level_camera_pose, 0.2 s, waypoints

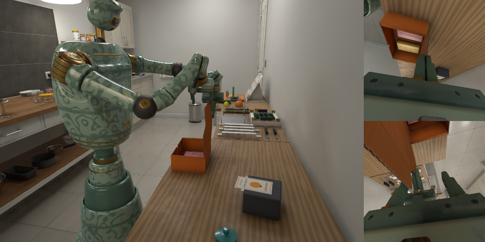R 91 219 1070, 11 86 50, -97 -1 23, 74. L 145 307 1135, -12 86 -49, 98 2 -22, 2. Base. Camera 500, -1 28 96, 100 3 0
R523555518511586550403499523074 L536577534488586451598502478002 B500500500

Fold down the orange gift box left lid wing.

R518556519510586550403499523073 L536577534488586451598501478000
